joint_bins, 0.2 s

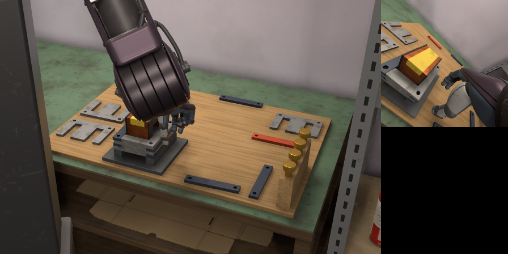R joints -42 18 12 110 -4 -40 44, 219 -340 96, 0 0 -100, 84 -54 0, 46, tips 12 10 104, 20 68 105, 5 68 105, -8 34 55, -18 33 50. Torso joints 909. Base. Camera -756 -202 700, 85 -15 -51, -17 -98 1

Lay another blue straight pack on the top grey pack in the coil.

130 130 129 128 133 119 129 128 128 132 128 128 124 128 128 124 128 128 128 128 128 128 128 128 128 128 128
